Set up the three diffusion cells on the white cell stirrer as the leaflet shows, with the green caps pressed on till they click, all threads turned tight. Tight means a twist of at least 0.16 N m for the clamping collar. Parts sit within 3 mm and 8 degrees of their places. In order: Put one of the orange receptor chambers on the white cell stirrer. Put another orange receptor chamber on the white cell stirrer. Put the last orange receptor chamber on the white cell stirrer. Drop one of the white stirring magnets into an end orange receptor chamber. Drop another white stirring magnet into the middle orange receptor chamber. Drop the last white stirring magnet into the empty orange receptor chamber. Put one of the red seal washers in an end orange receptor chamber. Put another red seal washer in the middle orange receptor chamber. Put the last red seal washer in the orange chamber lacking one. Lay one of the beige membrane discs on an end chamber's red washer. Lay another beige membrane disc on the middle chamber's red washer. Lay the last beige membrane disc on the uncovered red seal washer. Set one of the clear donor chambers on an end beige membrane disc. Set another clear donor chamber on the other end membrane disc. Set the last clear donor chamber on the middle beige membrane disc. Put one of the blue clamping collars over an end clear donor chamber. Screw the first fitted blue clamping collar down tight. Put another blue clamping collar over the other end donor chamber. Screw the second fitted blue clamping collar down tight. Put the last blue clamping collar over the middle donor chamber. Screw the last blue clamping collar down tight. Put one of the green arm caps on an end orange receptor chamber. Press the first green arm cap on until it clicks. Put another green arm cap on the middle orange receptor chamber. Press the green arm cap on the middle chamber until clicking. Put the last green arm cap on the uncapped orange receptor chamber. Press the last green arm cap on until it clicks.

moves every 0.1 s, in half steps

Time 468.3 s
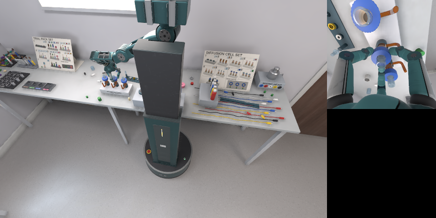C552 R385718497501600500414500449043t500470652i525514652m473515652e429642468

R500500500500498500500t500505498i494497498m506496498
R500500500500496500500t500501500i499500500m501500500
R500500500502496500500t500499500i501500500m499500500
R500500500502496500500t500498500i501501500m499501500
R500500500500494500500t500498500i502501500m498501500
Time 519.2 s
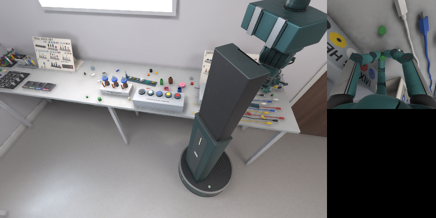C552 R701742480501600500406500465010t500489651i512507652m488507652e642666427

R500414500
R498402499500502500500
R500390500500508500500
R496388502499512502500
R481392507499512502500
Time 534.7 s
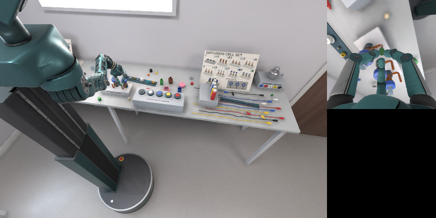C552 R401715481500600500406500465013t500486653i513508653m487507653e397652411

R501502498t500506497i491495496m508495496
R501504498t500502500i497498499m503499499
R500506500t500506498i492496496m507496496
R500506500t500510495i488493492m512493492
R499506502t500499501i502501501m498501501
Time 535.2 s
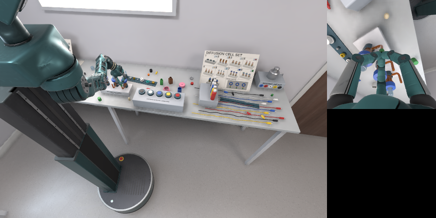C552 R402717481500600500406500465000t500492651i506504650m494504650e397652411

R499508502t500499500i500500501m500500501
R501508502t500501500i499499500m501500500
R501508502t500499501i501501501m499501501
R501512502
R501514504i502501502
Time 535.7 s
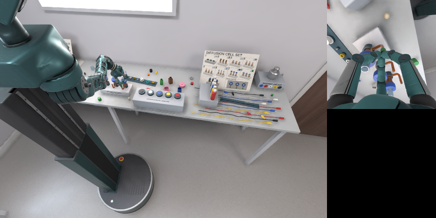C552 R402717481500600500406500465003t500490652i508505651m492505652e397650412

R501516504
R503518505
R503522505
R502524507
R502526507i502501503
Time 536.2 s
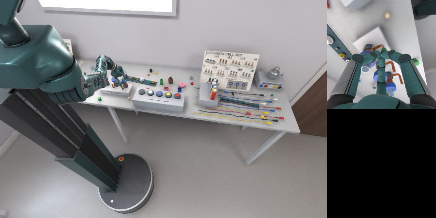C552 R402718482500600500406500465002t500490653i507504650m491505652e397649413

R503526505
R501528502i505503505
R501526498i508505506
R501526496i511506507
R501528498i513507508
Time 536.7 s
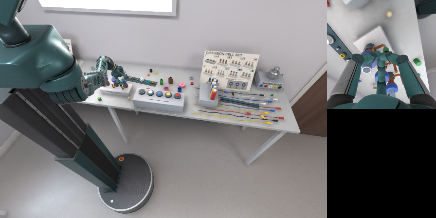C552 R402719483500600501406500466000t500490653i502501649m489506653e397647414

R502532499t500499500i515508508
R502536501i516509509
R500504508500500500500i518510509
Ri520511510
Rt500499500i520512509
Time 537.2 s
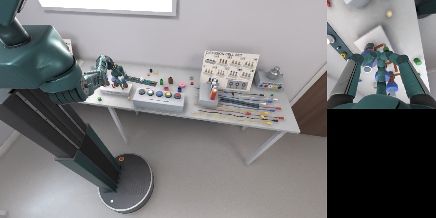C552 R402719484500600501406500466001t500490652i504502650m490506653e397647414

Ri521512509
R501510502i522513509
Ri523513510
Ri524514510
R499510502i525514510
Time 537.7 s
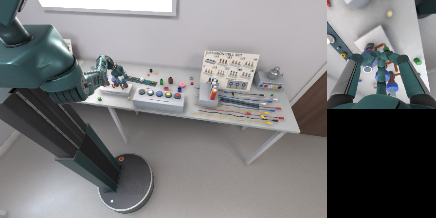C552 R402718484500600501406500466001t500490652i504502650m490506653e397647415

R499508496i526515510
R500506492498498499500t500499501i527516510
R501504488i528516510
R502502484i528516509
R507504481i528516509
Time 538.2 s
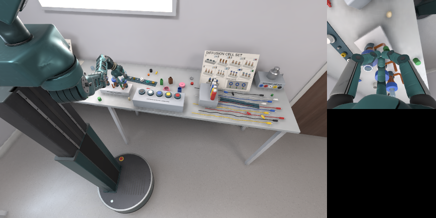C552 R402718483500600501406500465004t500489653i507504652m490506653e397650412

R510508480
hold
Ri516510504
Ri488493496
Rt500501499i479488493
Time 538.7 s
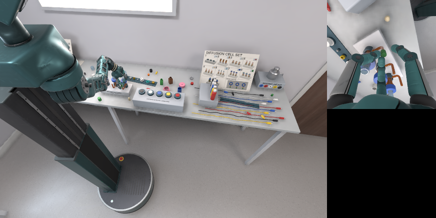C552 R403718481500600500406500465020t500489653i528516659m491505652e398653410

Ri481489493
Rt500498500i492495496m498501500
R501494498t500492500i499499496m493504500
R500490500t500489500i503502496m489506500
R499486502t500492500
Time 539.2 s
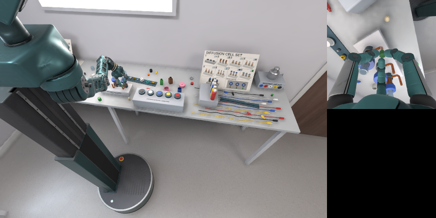C552 R403717480500600500406500465018t500482652i515509652m485509652e398653410

R499482502i504502500m496502500
R500486500i502501501
hold
Ri500500501
hold
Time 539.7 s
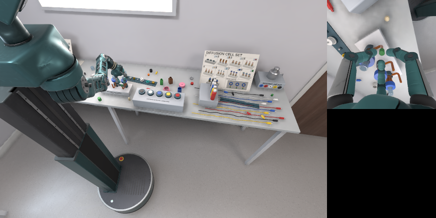C552 R403715480500600500406500465027t500479652i519511652m481511652e398653410

hold
hold
hold
R499500502
hold
hold
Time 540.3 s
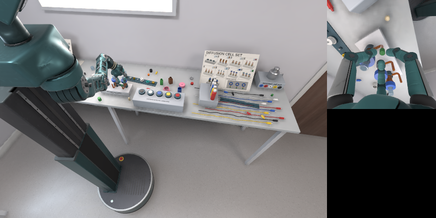C552 R403715481500600500406500465027t500479652i519511652m481511652e398653410

hold
R499514498
R497526497
R497528497
R498518499
R498510499
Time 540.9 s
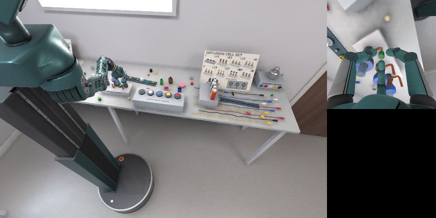C552 R403720481500600500406500465027t500479652i519511652m481511652e398652410

R500504500
hold
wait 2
Rt500503500i498499500m502499500
Rt500505500i496497500m504498500
Rt500505500
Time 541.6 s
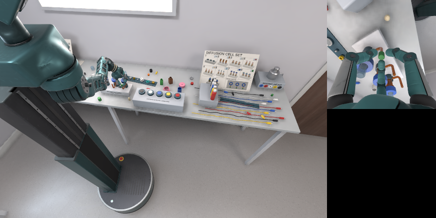C552 R403720481500600500406500465022t500481652i517510653m482510652e398652410

Rt500505500i495497500m504498500
Rt500505500i495497500m504498500
Rt500505500i495497500m504498500
Rt500499500i500500499m504498500
Rt500503498i495497497m504498498
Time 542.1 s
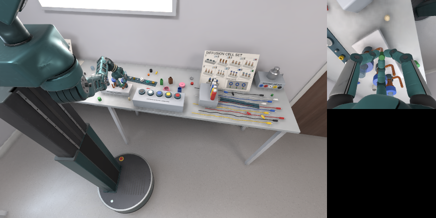C552 R403720481500600500406500465013t500486653i513508654m486508653e398652410

Rt500509495i488493493m510495494
Rt500511495i487492493m511494493
hold
Rt500509496
hold
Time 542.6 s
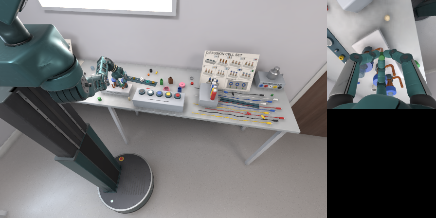C552 R403720481500600500406500465011t500487652i512507652m488507652e398652410

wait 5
R501500498
R504500495
hold
hold
hold
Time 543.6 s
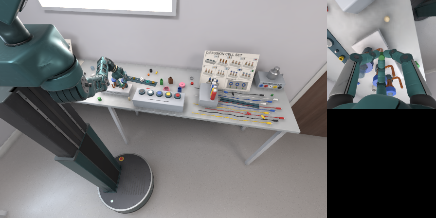C552 R403721480500600500406500465011t500487652i512507652m488507652e398653410

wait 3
R501498498
hold
hold
Rt500507497i492494496m508495496
Rt500502499i497498499m503498499
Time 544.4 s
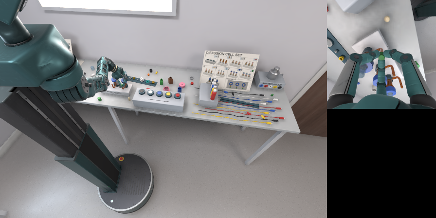C552 R403720480500600500406500465011t500487652i512507653m487507652e398653409

Rt500499500i501500500m499500500
Rt500499500m499501500
Rt500498499i501501499m499501499
Rt500498499i502501499m498501499
Rt500494500i505503500m495503500
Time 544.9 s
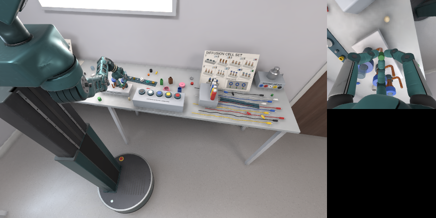C552 R403720480500600500406500465017t500483652i514508652m485509652e398653409

hold
Rm497501500
Rm500500501
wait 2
R501472498t500497500i503502500m497501500
R505444495500498500500
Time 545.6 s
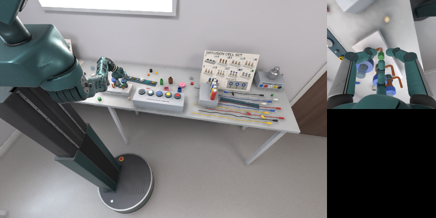C552 R403719480500600500406500465027t500478653i519511653m481511653e398654409

R519424484499494502500
R536424468499488502500
R554434453500488500500
R571450438500490500500
R579464432498492499500
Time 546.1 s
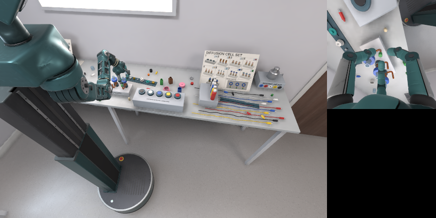C552 R413701471500600501409500458032t500476653i521512653m479512653e404663400

R579470430498494499500
R574474435498496499500
R565476443
R554480455500498500500
R541486464
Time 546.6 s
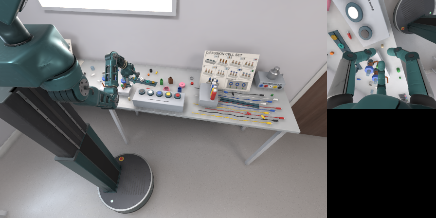C552 R431694455499600500411500455032t500476653i521512653m479512653e413671390

R522492479
R508496492
R500500500
hold
hold
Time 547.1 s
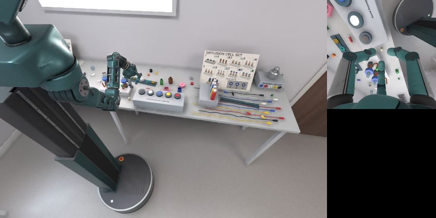C552 R434693453500600500411500454032t500476653i521512653m479512653e414671389

hold
B501500500
B505500501
B511500502
B517500503
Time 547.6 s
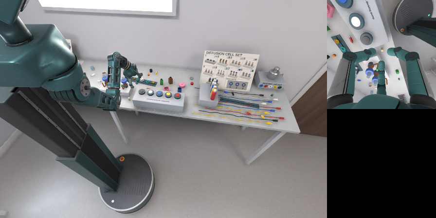C552 R436693453500600500411500454032t500476653i521512653m479512653e416671389

B522500504
B527500505
B533500506
B539500507
B543500508
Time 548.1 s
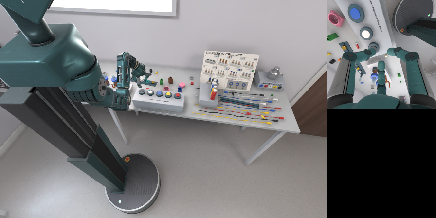C552 R451693453500600500412500452032t500476653i521512653m479512653e430671389

B548500509
B552501509
B557501510
B560501510
B564501509
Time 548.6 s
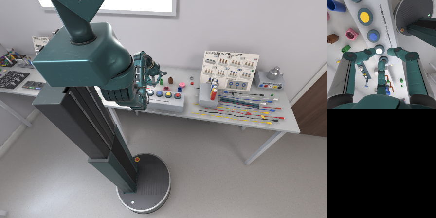C552 R476693454500600500414500449032t500476653i521512653m479512653e456671389

B567501510
B570501511
B573501512
B575501512
B576501512
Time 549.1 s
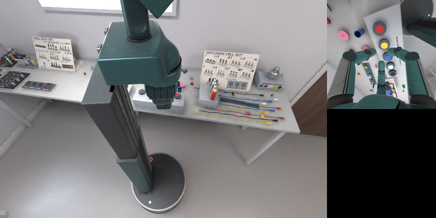C552 R508693457500600500416500446032t500476653i521512653m479512653e491671391

B577501512
B578501513
B578501513
B578501513
B578501512
